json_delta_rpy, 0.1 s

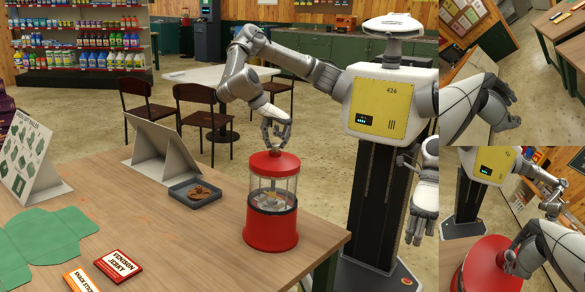R 587 -164 351, -1 -1 -100, -57 82 -1, 15, tips 15 27 134, 17 69 135, 7 48 68, -12 46 60. L 600 275 204, 0 0 -100, -99 -17 0, 30, tips 15 -27 134, 25 -73 135, 7 -74 135, -11 -44 71. Base. Camera 1569 410 794, -72 -59 -37, -64 77 0

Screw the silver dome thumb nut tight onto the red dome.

{"right": {"rotation": {"roll": 0.3, "pitch": 0.0, "yaw": -9.8}, "grip": 0.00, "thumb": {"thumb_x": 1.1, "thumb_y": 0.7, "thumb_z": -0.5}}}
